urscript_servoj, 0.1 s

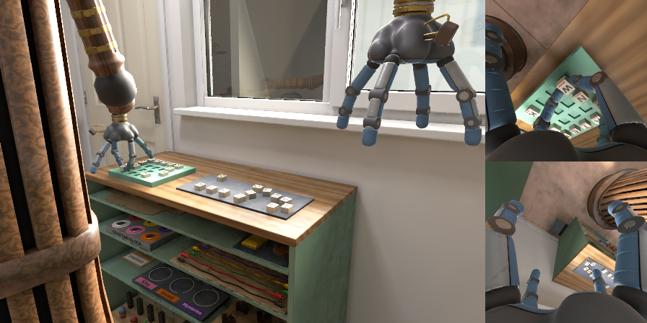R joints 87 87 -121 132 66 -70 -40, 416 -417 320, 0 0 -100, 0 100 0, 195, tips 0 -110 179, 109 0 179, 0 109 179, -109 0 179. L joints -7 14 76 86 -14 -89 -148, 369 645 49, 0 0 -100, -18 98 0, 23, tips 0 21 179, 136 0 165, 0 -22 179, -135 0 166. Torso joints 621. Base. Camera -180 -648 419, 66 70 -26, 73 -69 -1
servoj([1.5191, 1.5143, -2.1115, 2.2986, 1.1493, -1.2171, -0.6986]) # right
rq_move(0) # right
set_thumb([0.000, -0.110, 0.179]) # right
set_index([0.109, 0.000, 0.179]) # right
set_middle([0.000, 0.109, 0.179]) # right
set_ring([-0.109, 0.000, 0.179]) # right
servoj([-0.1174, 0.2491, 1.3189, 1.4943, -0.2402, -1.5575, -2.5835]) # left
rq_move(225) # left
set_thumb([0.000, 0.021, 0.179]) # left
set_index([0.136, 0.000, 0.165]) # left
set_middle([0.000, -0.022, 0.179]) # left
set_ring([-0.135, 0.000, 0.166]) # left
set_torso([0.621])
set_base([0.000, 0.000, 0.0000])

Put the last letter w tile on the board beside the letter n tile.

servoj([-0.1108, 0.2515, 1.3159, 1.4779, -0.2430, -1.5424, -2.5769]) # left
rq_move(245) # left
set_thumb([0.000, 0.019, 0.178]) # left
set_middle([0.000, -0.019, 0.177]) # left
set_ring([-0.136, 0.000, 0.165]) # left
set_base([0.000, 0.000, 0.0002])
